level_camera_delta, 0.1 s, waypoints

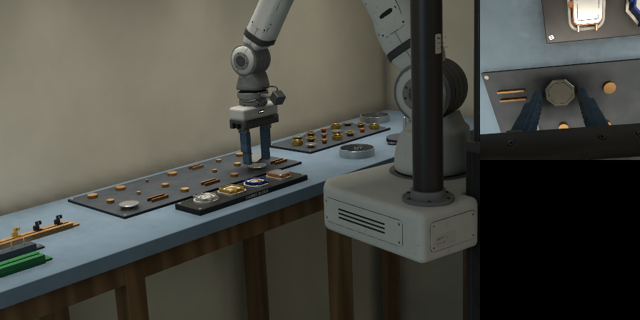R 10 423 1779, 0 100 0, -73 0 -69, 48. Camera 454, -2 23 97, 100 6 0

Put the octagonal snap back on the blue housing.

R501500500500499500500
